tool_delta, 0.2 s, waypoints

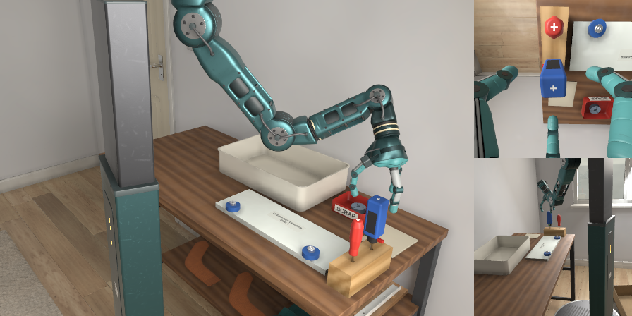R 374 531 972, 1 100 -1, -20 1 98, 108, tips 0 -64 153, 53 31 153, -53 30 153. Base. Camera 1548, 0 41 91, 100 -1 0

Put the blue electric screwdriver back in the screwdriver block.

R513508470502495499531t500484500i516509499m484509500 B500500500
